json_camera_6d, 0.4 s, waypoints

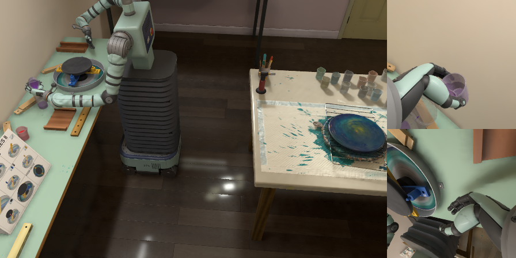R -715 -595 2390, 50 59 -64, 4 72 69, 37, tips 12 14 105, 18 64 105, 3 64 105. L -933 -267 1988, -45 -71 55, 88 -25 40, 47, tips 13 -9 104, 17 -69 105, 4 -69 105. Base. Camera 1376, 0 -71 -71
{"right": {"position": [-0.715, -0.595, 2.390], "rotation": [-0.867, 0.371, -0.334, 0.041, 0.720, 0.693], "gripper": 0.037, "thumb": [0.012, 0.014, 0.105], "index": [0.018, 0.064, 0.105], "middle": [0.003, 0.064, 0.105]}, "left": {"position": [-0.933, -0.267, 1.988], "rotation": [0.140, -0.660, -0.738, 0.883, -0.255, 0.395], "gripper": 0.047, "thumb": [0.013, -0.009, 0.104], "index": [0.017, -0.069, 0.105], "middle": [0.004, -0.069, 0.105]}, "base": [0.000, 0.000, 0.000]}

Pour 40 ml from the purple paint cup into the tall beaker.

{"right": {"position": [-0.715, -0.595, 2.390], "rotation": [-0.867, 0.371, -0.333, 0.041, 0.719, 0.694], "gripper": 0.037, "thumb": [0.012, 0.014, 0.105], "index": [0.018, 0.064, 0.105], "middle": [0.003, 0.064, 0.105]}, "left": {"position": [-0.936, -0.265, 1.999], "rotation": [-0.014, -0.834, -0.551, 0.896, -0.256, 0.364], "gripper": 0.032, "thumb": [0.013, -0.031, 0.101], "index": [0.016, -0.055, 0.103], "middle": [0.003, -0.060, 0.103]}, "base": [0.000, 0.000, 0.000]}
